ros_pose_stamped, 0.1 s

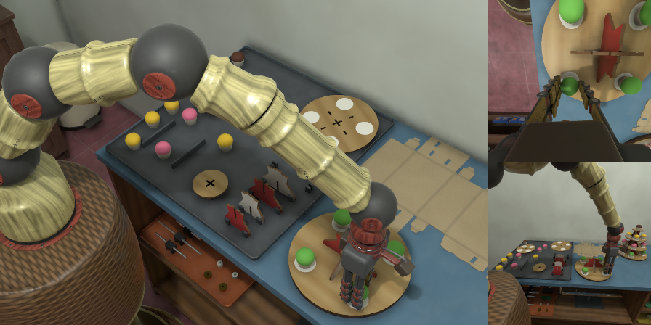R 390 -571 860, 0 0 -100, 100 8 0, 39. Base. Camera -144 -846 1899, 45 50 -74, 68 -73 -7
pose: {position: {x: 0.3899, y: -0.5712, z: 0.8603}, orientation: {x: -0.679, y: -0.734, z: 0.001, w: 0.001}}
gripper: {position: 0.0392}
base: {forward: 0.0000, left: 0.0000, turn_left: 0.000}

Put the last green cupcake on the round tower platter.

pose: {position: {x: 0.3902, y: -0.5708, z: 0.8603}, orientation: {x: -0.679, y: -0.734, z: 0.002, w: 0.000}}
gripper: {position: 0.0389}
base: {forward: 0.0001, left: 0.0000, turn_left: 0.000}
